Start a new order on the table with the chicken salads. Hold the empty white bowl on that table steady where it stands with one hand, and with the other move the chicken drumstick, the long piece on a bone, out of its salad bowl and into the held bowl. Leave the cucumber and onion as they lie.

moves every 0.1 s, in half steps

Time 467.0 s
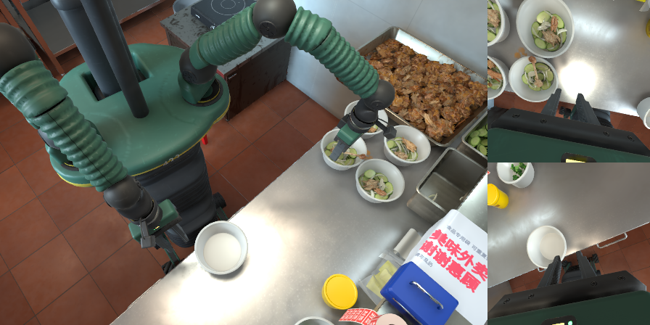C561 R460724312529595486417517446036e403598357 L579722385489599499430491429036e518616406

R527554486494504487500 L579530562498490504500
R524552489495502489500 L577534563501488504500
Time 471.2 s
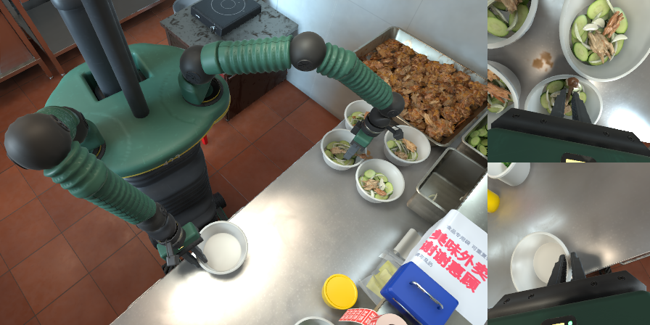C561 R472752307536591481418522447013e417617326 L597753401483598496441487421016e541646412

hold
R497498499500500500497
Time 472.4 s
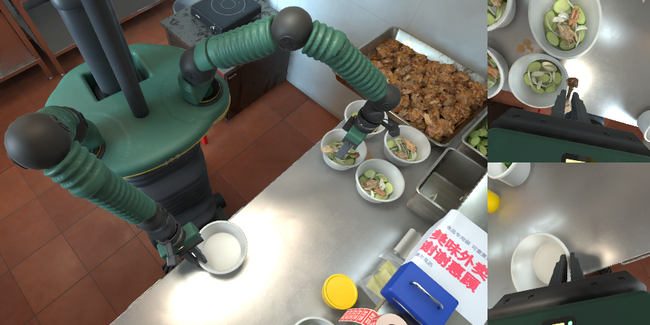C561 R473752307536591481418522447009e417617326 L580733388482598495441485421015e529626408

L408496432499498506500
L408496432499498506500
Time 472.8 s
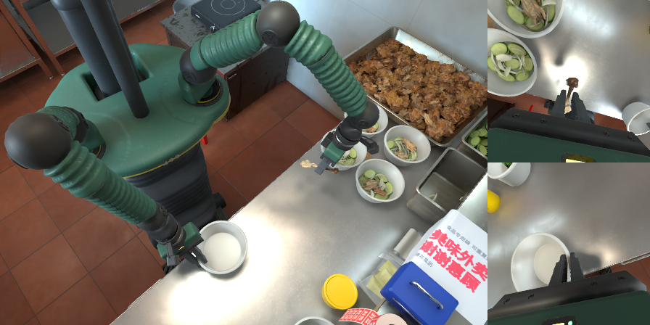C561 R473752307536591481418522447009e418617326 L564733376479598495442484420015e520619403

L409498431499500506500
L408498432499500506500
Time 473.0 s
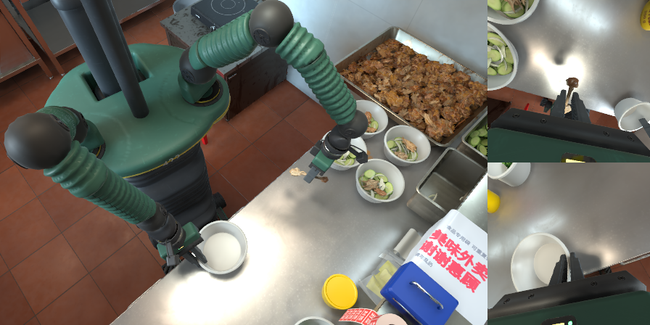C561 R473752307537591481418522447009e418617326 L553734366477597494443482420015e516617400

L410496433498500504500
L409496434498498504500
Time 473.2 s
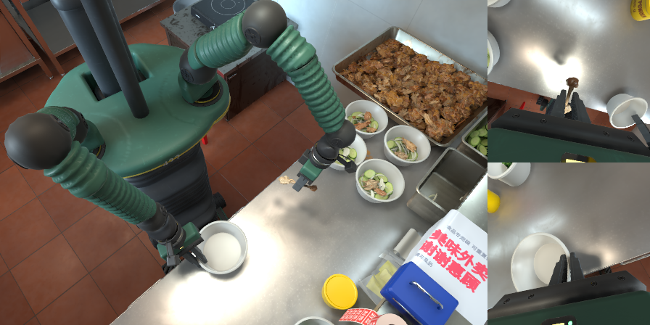C561 R473752307536591481418522447009e418617326 L546734361476597494443481420015e512615398

L409496434498498504500
L410496433499500506500
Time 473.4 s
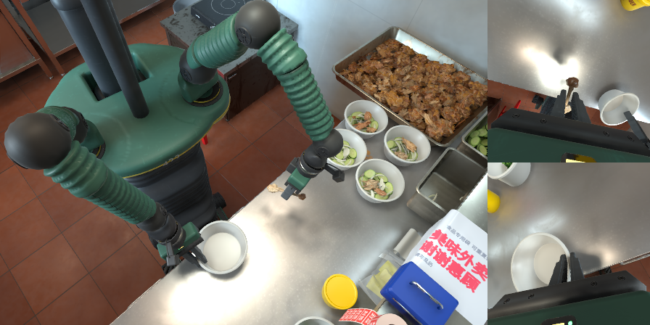C561 R473752307537591481418522447009e418617326 L536734354475597493444480420015e509614396

L410496433499500506500
L410498433498498504500
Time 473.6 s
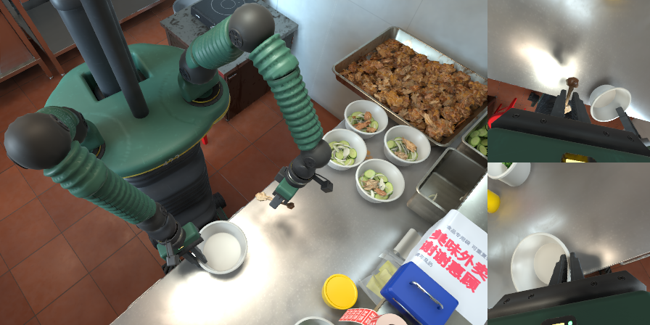C561 R473752307537591481418522447009e418617326 L525734345473596493444479420015e506614393

L410498433498498504500
L409498434
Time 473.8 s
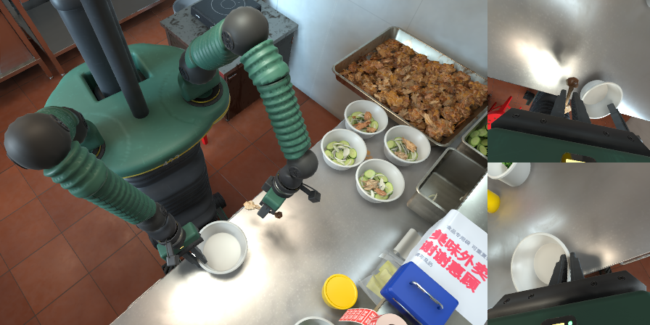C561 R473752307537591481418522447009e418617326 L516734338472596492445478419015e502614390

L410498433498500504500
L410498433498500504500
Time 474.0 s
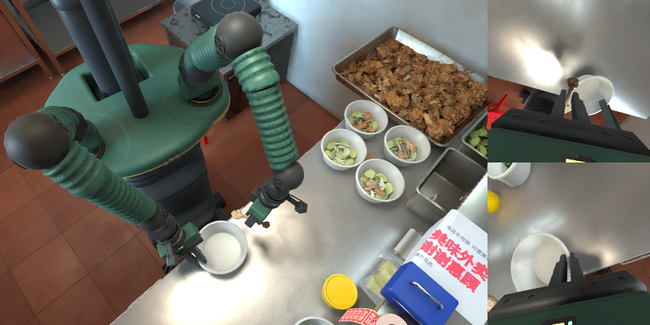C561 R473752307537591481418522447009e418617326 L506734330471595492446477419015e499614387

L410498433498498504500
L417508438498498504500
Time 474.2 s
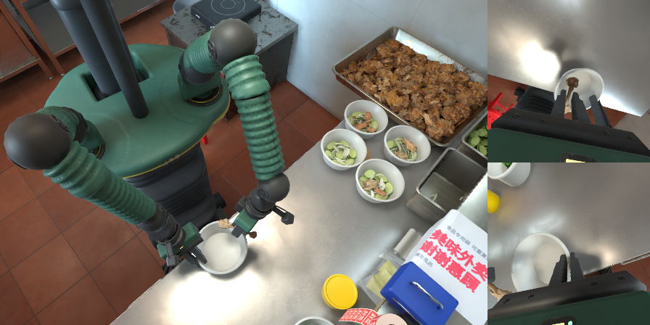C561 R473752307537591481418522447009e418617327 L497734323470595492446476419015e496615383

L426522444498498504500
L446532460498500504500
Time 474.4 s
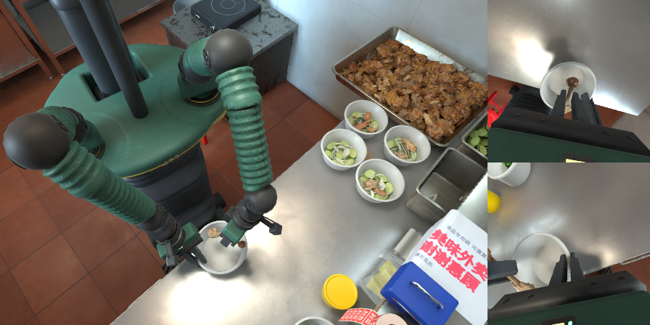C561 R472752307537591481418522447009e418617326 L490737318469595492447475419015e494618379

L472532480
L492522496
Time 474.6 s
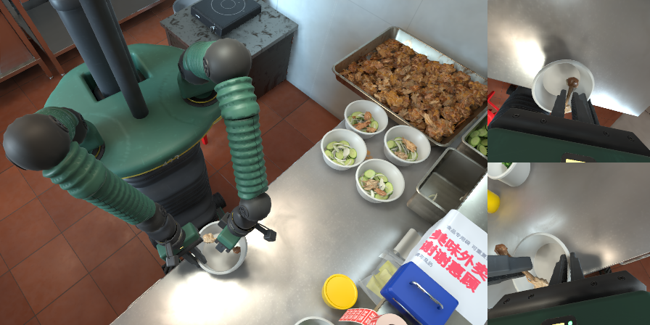C561 R472752307537591481418522447009e418617326 L488741316468594491447475419015e494621376

L498508501
L499500503
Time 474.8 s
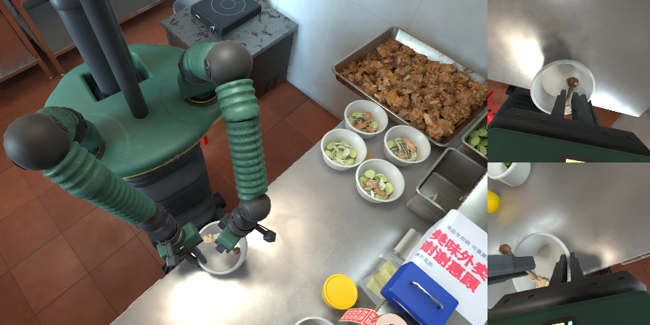C561 R473752307537591481418522447009e418617326 L488742316468594491447474419015e494621376

hold
hold
hold
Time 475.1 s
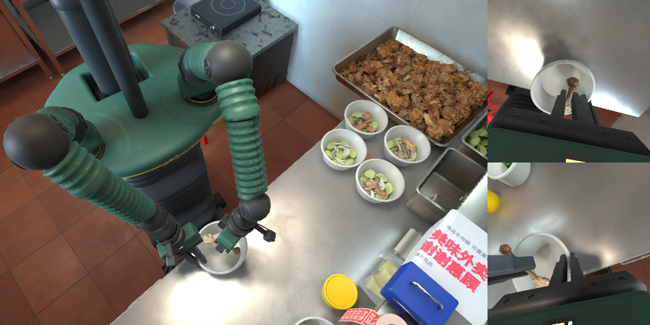C561 R472752307537591481418522447009e418617326 L488742316468594491447474419015e494621376

hold
R502496503 L502496503
L502498503
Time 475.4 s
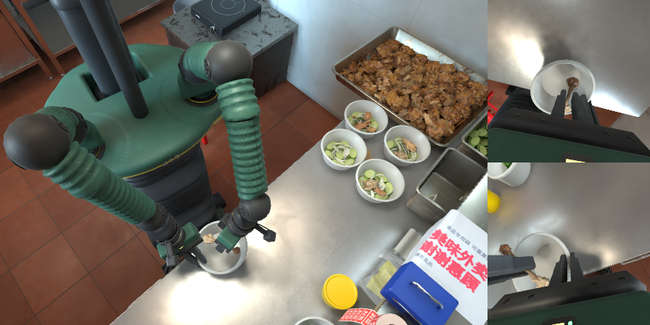C561 R473752307537591481418522447009e418617327 L488742316468594491447474419015e494621376

L502498503
R499498503
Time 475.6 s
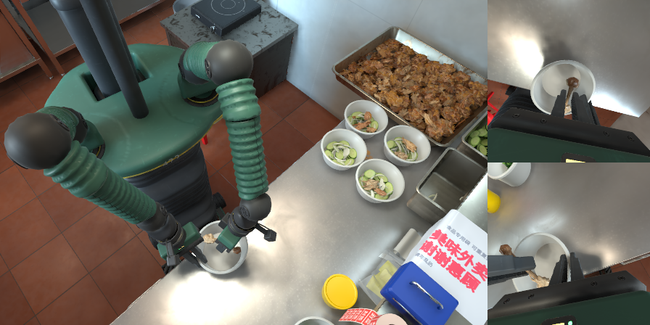C561 R473752307537591481418522447009e418617327 L488742316468594491447474419015e495621376

hold
hold
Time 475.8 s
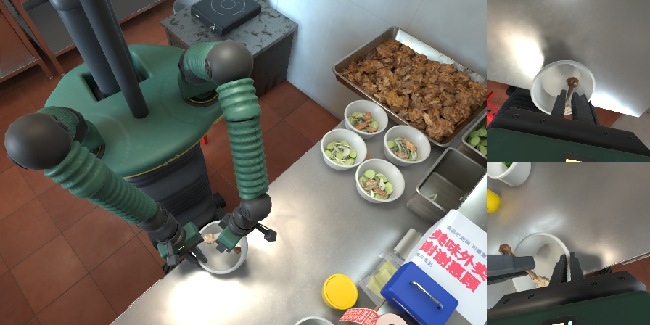C561 R473752307537591481418522447009e418617327 L488742316468594491447474419015e495621376

L499506503
L499518503
